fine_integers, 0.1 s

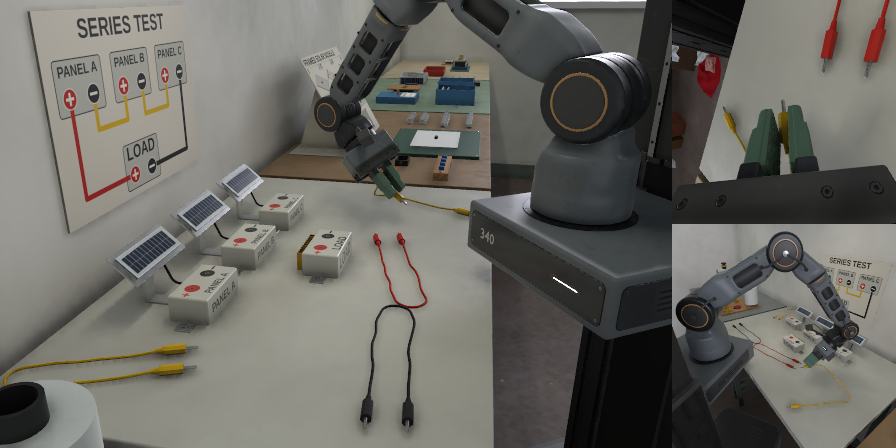R 195 -343 76, -40 56 -73, 89 7 -44, 12. Base. Camera 677 650 427, -32 -88 -36, -94 35 -1
19529,-34283,7614,-17495,-16214,-1207,1161,0,0,0

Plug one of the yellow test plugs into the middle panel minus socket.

25167,-33810,8890,-18891,-16803,2802,0,-2,0,-3
